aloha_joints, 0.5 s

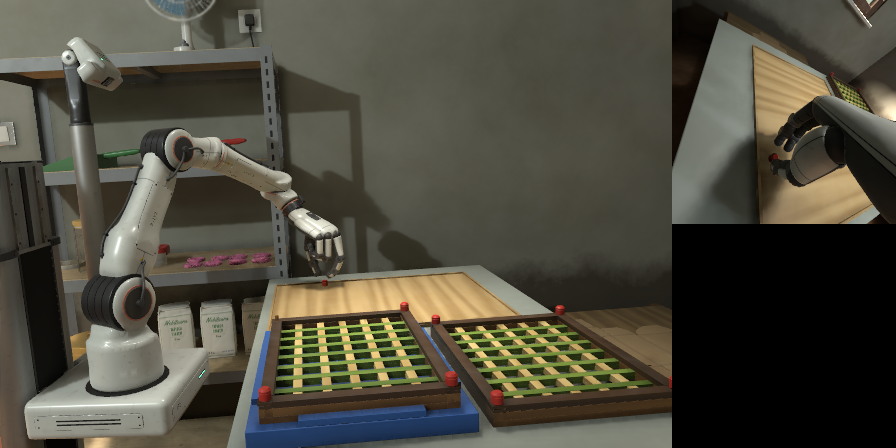R joints -62 23 89 -64 83 77, 462 468 814, 1 0 -100, 91 -40 1, 24, tips 21 43 177, 34 89 178, 8 89 178, -14 57 93, -30 56 84. Torso joints 291. Base. Camera 593 -1077 1171, -6 99 -14, 100 5 -6
[-1.078, 0.399, 1.553, -1.117, 1.449, 1.337, 0.18, 0.021, 0.043, 0.177, 0.034, 0.089, 0.178, 0.008, 0.089, 0.178, -0.014, 0.057, 0.093, -0.030, 0.056, 0.084, 0.291, 0.000, 0.000, 0.000]

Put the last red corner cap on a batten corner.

[-1.081, 0.418, 1.589, -1.112, 1.402, 1.393, 0.18, 0.021, 0.044, 0.177, 0.034, 0.089, 0.178, 0.008, 0.089, 0.178, -0.014, 0.057, 0.093, -0.030, 0.056, 0.084, 0.291, 0.000, 0.000, 0.000]
